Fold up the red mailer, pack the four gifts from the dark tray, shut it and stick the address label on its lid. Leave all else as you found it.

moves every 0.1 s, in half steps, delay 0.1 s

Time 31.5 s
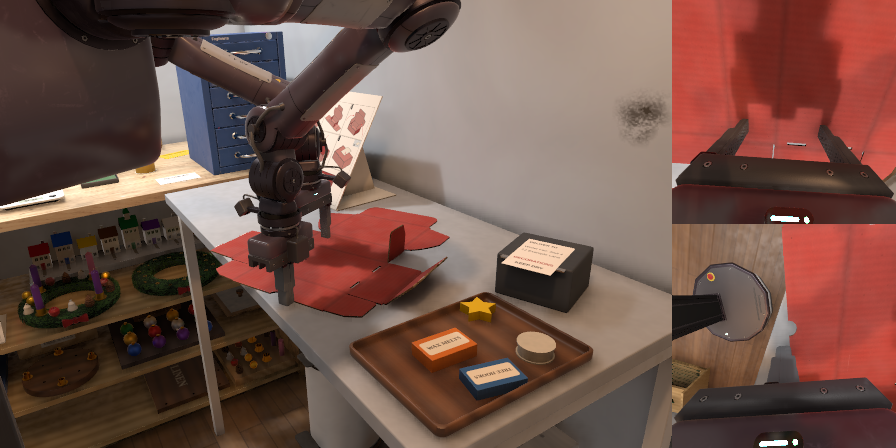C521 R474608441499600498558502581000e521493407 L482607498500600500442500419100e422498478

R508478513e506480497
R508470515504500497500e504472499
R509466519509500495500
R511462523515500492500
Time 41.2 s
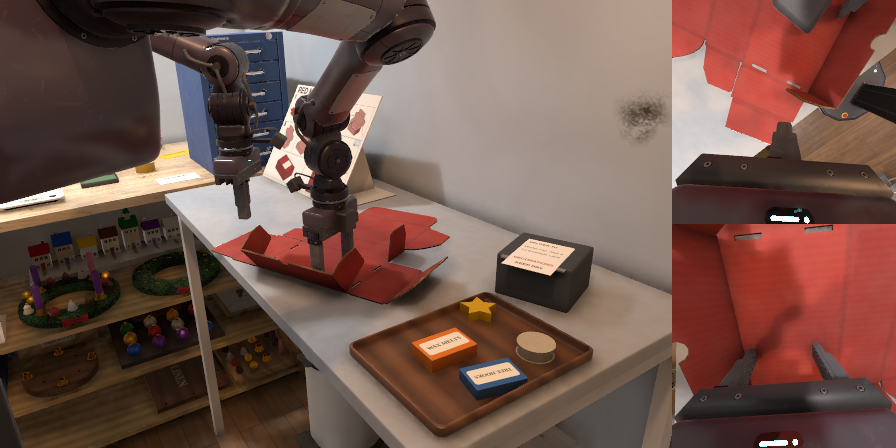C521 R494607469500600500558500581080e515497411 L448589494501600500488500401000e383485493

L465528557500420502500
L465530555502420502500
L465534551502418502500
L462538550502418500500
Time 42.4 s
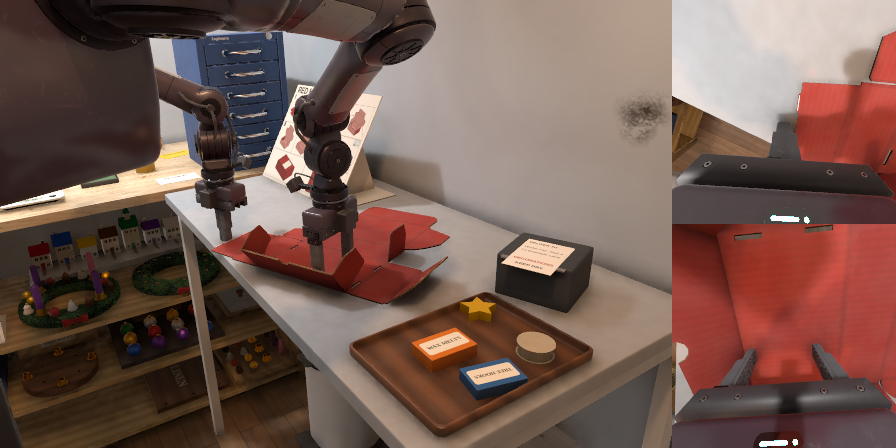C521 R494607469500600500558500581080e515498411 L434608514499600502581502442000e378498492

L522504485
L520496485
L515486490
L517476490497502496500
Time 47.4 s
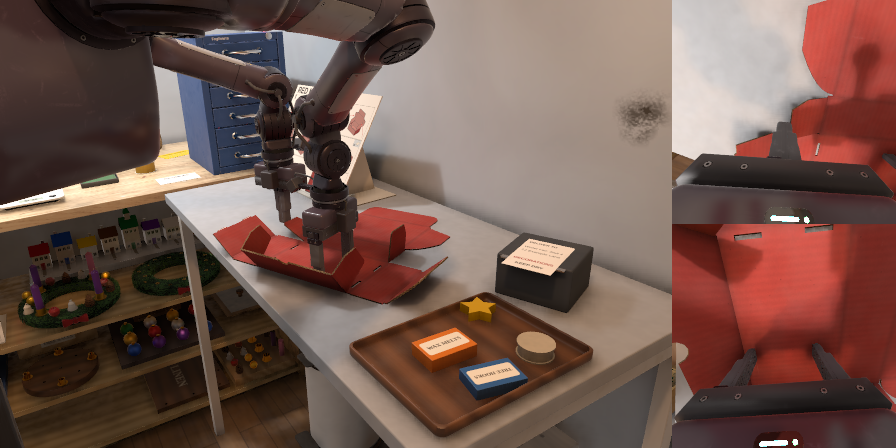C521 R494607469500600500559500581080e516497411 L468599518505600497581494442000e406499487

L550482465485502480500
L548490467485500480500
L546502467485500480500
L546514467485500482500
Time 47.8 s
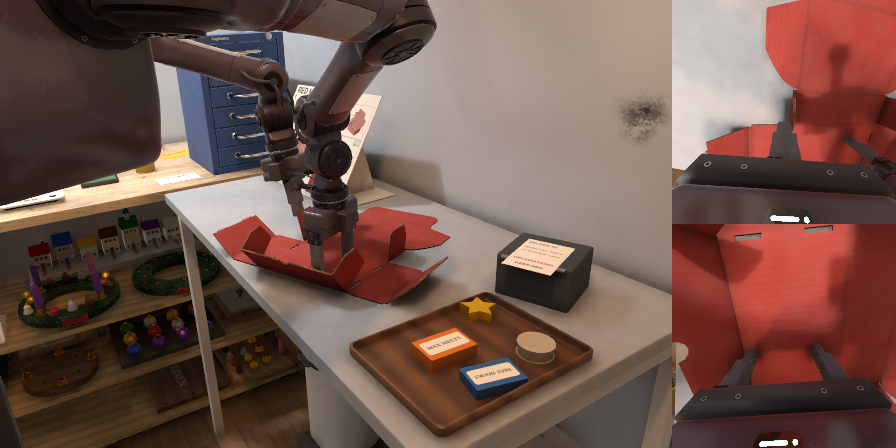C521 R494607469500600500559500581080e516497411 L478595511520597486579476443000e404500487

L544526468487500482500
L540534470490500483500
L531538478490500489500
L524536485493500493500
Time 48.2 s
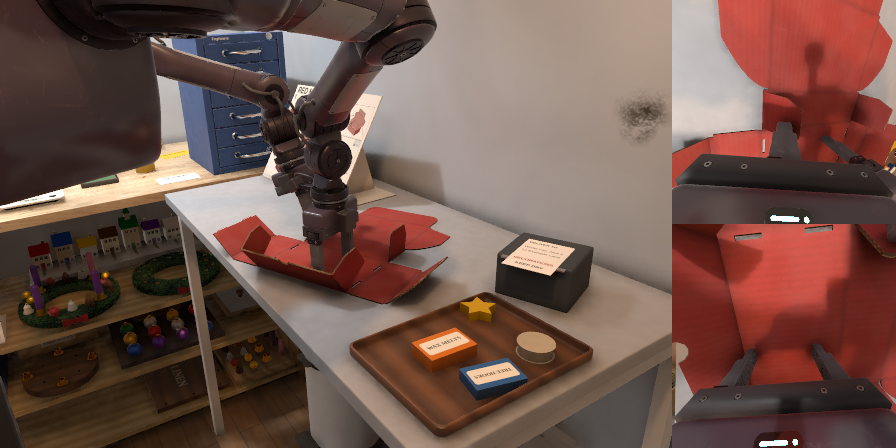C521 R494607469500600500559500581080e516497411 L487601505532592478575461446000e407507484

L517526490
hold
L489486510505500505500
L467464525510500513500
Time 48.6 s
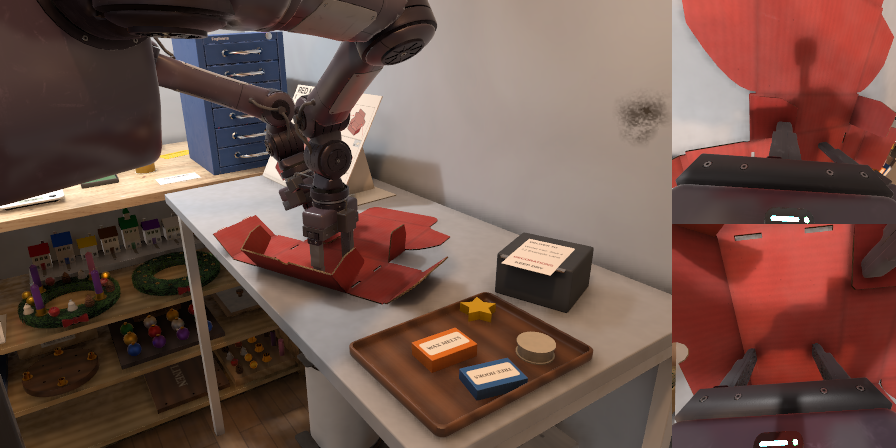C521 R494607469500600500559500581080e516497411 L489605503534591476574459447000e409508483

L442460546515500522500
L427466555522504529540e492450517
L445462540526532527540
L472456518525562523540
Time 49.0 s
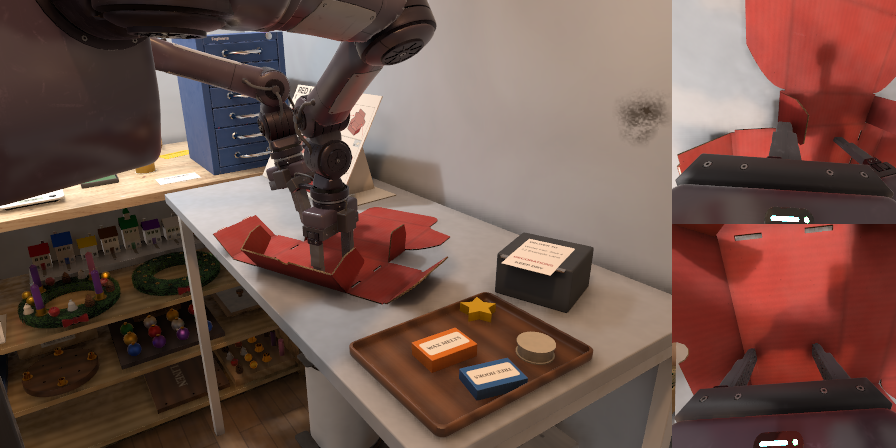C521 R494607469500600500559500581080e516497411 L476596512517598488577480439000e406497487

L491456505523576519540
L496460503518580516540
L502472498511582509540
L511486492505584503540e523470491
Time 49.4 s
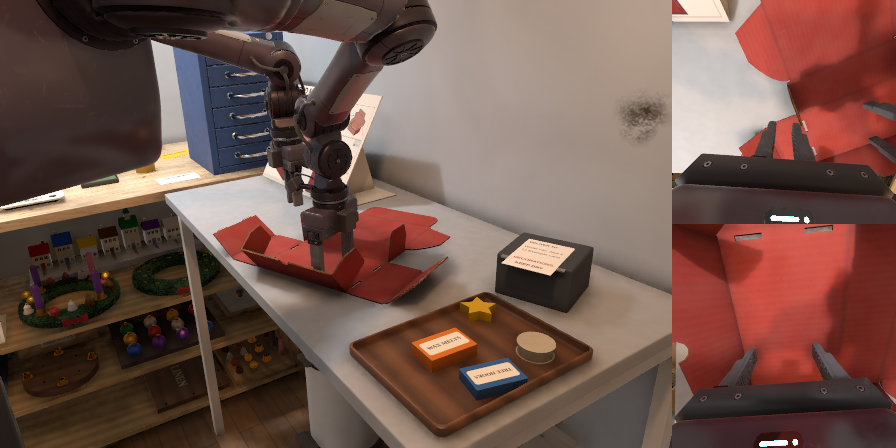C521 R494607469500600500559500581080e515497411 L474587514501600500531499405036e412488485

L514492488500584502540e523474489
Re492512503 L514490488500584500540e519474489
L514490486500584500538e511484492
L514496488500576500500e513494492
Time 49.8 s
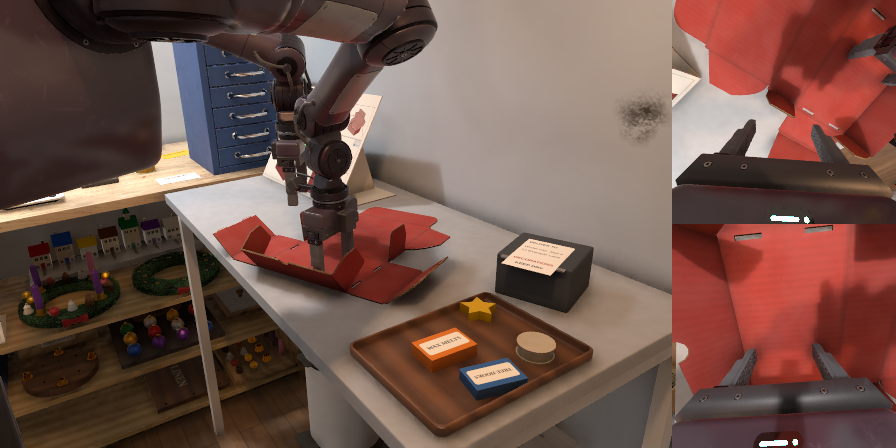C521 R494607469500600500559500581080e515497411 L477584511500600501467501406094e415482484

L509528493500546500500e515516494
L504558501500516500500e517544492
L500574502e517564490
L500570500
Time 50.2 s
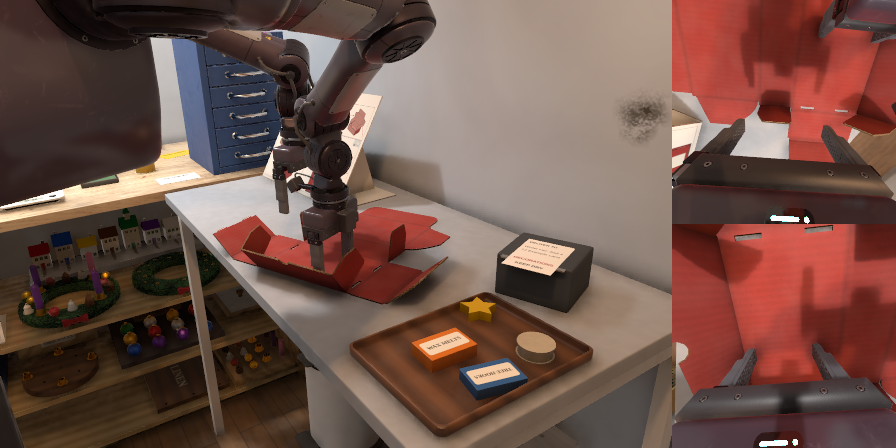C521 R494607469500600500559500581080e515497411 L478592510500600501441500419110e418490482

L500542502
L500514502
hold
hold
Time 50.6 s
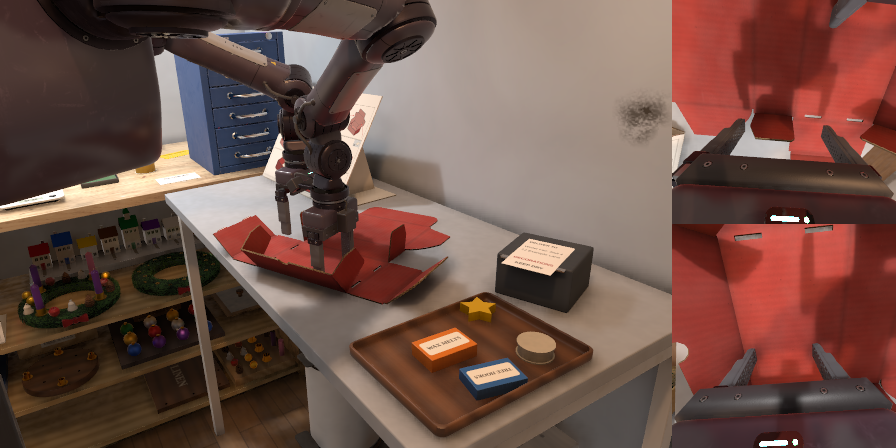C521 R494607469500600500559500581080e515497411 L478599510500600501442500419110e419494481

L492500489
L485500480498500500500
L485490482494500503500
L488482484489502508500
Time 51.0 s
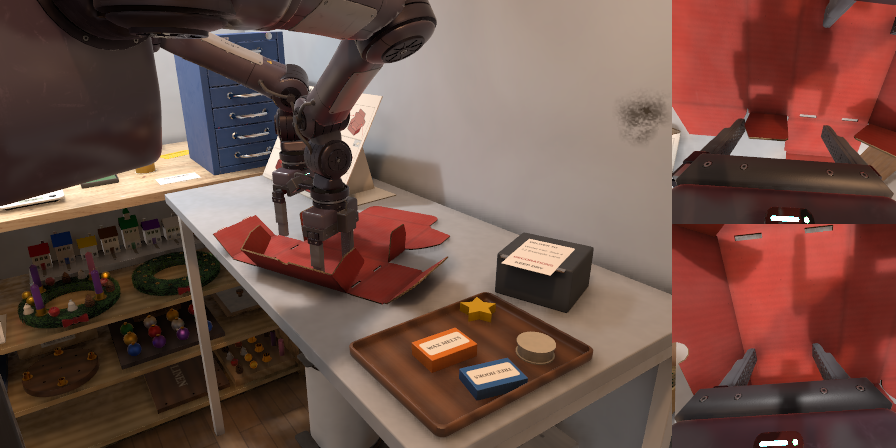C521 R494607469500600500559500581080e515497411 L477599507500600500442500419110e416492483

L485476478486502512500
L482472472484500514500
L478474469482500515500
L475480467480500513500
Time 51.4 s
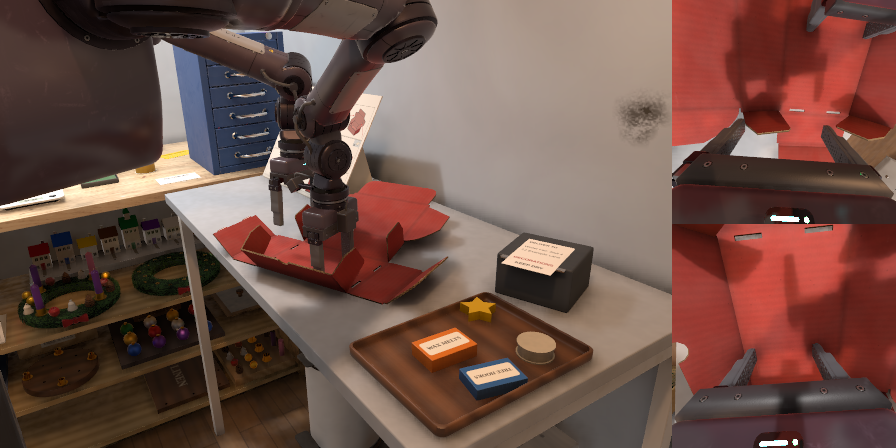C521 R494607469500600500559500581080e515497411 L475593505495600493442491419110e418489482

L473488467485500510500
L473496465
L471502464
L470508462
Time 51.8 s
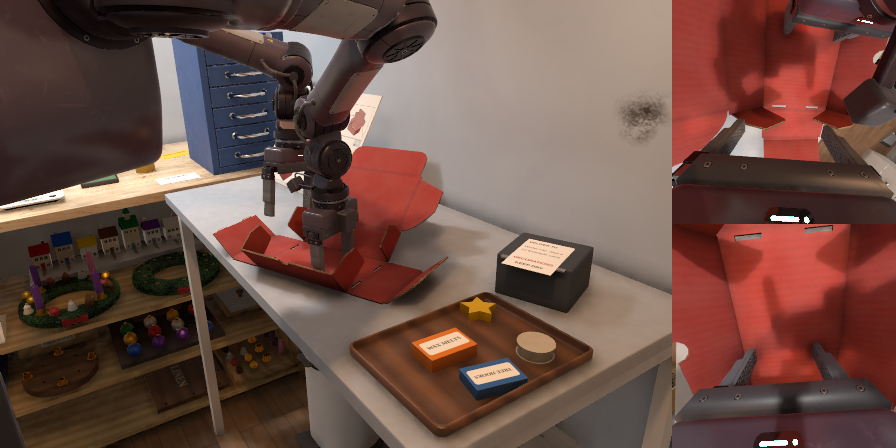C521 R494607469500600500559500581080e515497411 L471588498491599486442483420110e414486484

L471514464
L471520466
L471528468498500502500
L474532469502500500500e477506511
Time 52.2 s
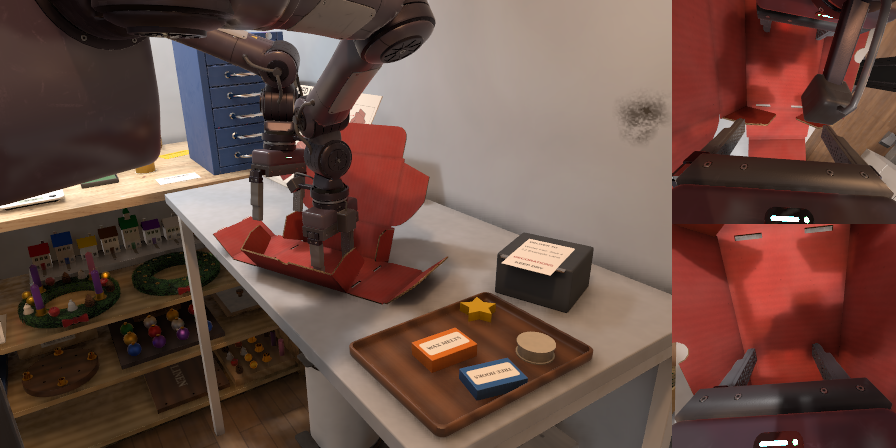C521 R494607469500600500559500581080e515497411 L466588492491599487442484420110e407485488

R500530498500498500500 L481528476500500500500
L488522484498502502500
L493520491500502500500
L498520498504500497460
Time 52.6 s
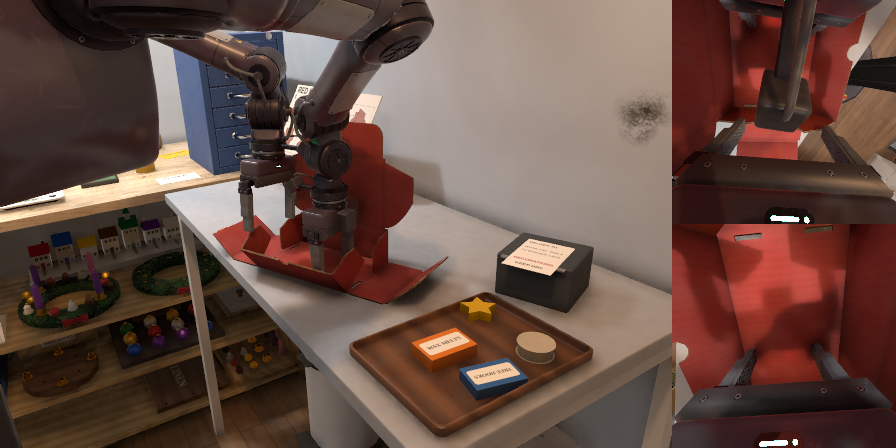C521 R494607469500600500559500581080e515497411 L463590488494600492442490419109e403485489

L513516518509500495460
L525514535513500492460
L520518528511500492500
L507522509506500497460
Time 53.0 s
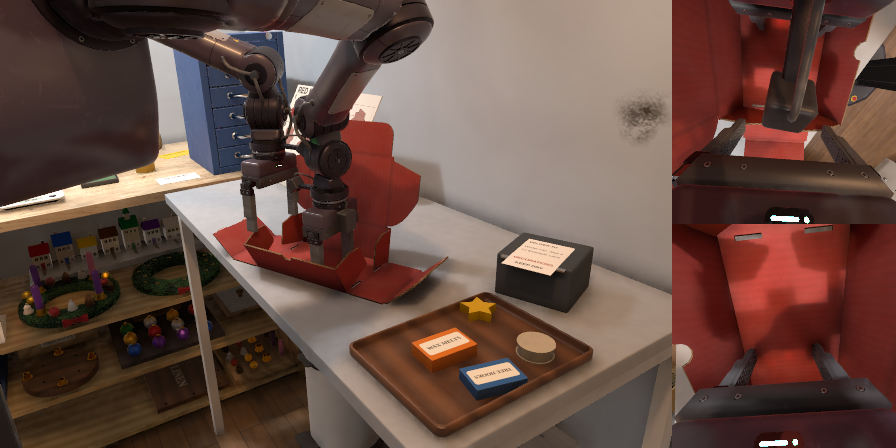C521 R494607469500600500559500581080e515497411 L466590491499600498441498419103e403484489

L500520502500500500472
L500520500
L500520500
R500524498 L500520500
